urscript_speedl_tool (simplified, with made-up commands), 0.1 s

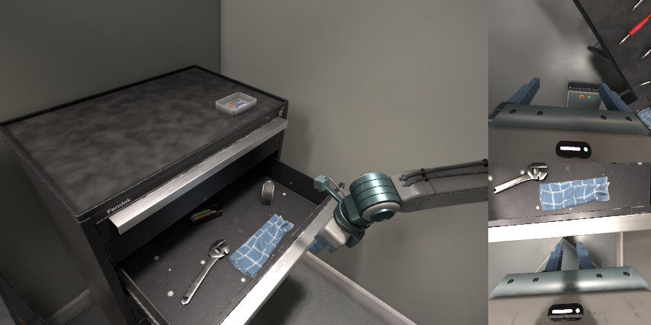R 199 545 402, -24 95 20, 66 1 75, 26. L -279 373 -149, 0 100 0, -7 0 100, 110. Camera 715, 3 61 79, 100 -5 0

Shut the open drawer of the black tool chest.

right: speedl(in_tool([0.043, -0.001, 0.119, 0.00, 0.11, -0.01]), a=5)
right: rq_move(255)
left: speedl(in_tool([0.000, 0.000, 0.000, 0.00, 0.00, 0.00]), a=5)
left: rq_move(0)
